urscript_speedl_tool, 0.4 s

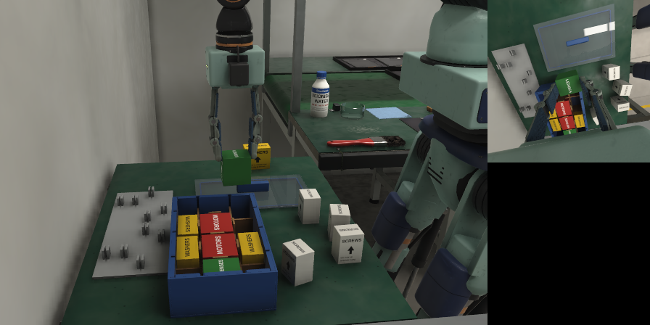R -15 308 805, 0 100 1, 98 0 18, 51. Camera 1217, 0 39 92, 100 0 0

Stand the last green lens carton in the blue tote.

speedl(in_tool([-0.125, -0.097, -0.003, 0.00, 0.00, 0.13]), a=5)
rq_move(177)
